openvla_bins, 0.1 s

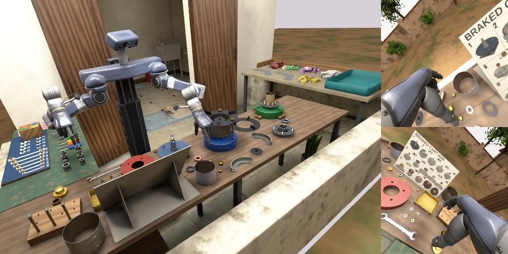R -580 53 1063, 9 88 47, 59 33 -74, 84, tips 15 -3 124, 24 96 126, 6 97 125, -10 40 66, -21 40 59. L 62 56 1098, 9 87 48, -53 -37 77, 72, tips 15 13 123, 15 -106 124, 6 -43 74, -10 -40 66, -21 -39 60. Base. Camera 782, -9 -88 -47

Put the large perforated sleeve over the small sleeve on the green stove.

128 128 128 128 128 128 225 128 128 128 128 128 128 128 128 128 128 128 128 128 128 128 127 146 124 128 127 127 191 128 128 128 128 128 128 128 128 128 128 128 128 128 128 128 128 128 128
